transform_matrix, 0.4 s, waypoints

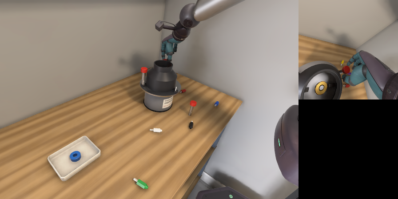R 635 -114 193, -1 -1 -100, 79 -61 0, 20, tips 15 22 124, 16 72 125, 6 43 73, -10 40 66, -22 40 58. Base. Camera 311 544 483, 42 -70 -58, -82 -56 8
matrix: 0.614 0.789 -0.006 0.635 0.789 -0.614 -0.009 -0.114 -0.011 0.001 -1.000 0.193; gripper: 0.020; thumb: 0.015 0.022 0.124; index: 0.016 0.072 0.125; middle: 0.006 0.043 0.073; ring: -0.010 0.040 0.066; little: -0.022 0.040 0.058
base: 0.000 0.000 0.000

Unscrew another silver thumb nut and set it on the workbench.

matrix: 1.000 0.000 0.003 0.636 0.000 -1.000 -0.015 -0.113 0.003 0.015 -1.000 0.195; index: 0.015 0.071 0.125; middle: 0.006 0.043 0.074; ring: -0.010 0.041 0.066; little: -0.021 0.039 0.060
base: -0.001 0.000 0.000
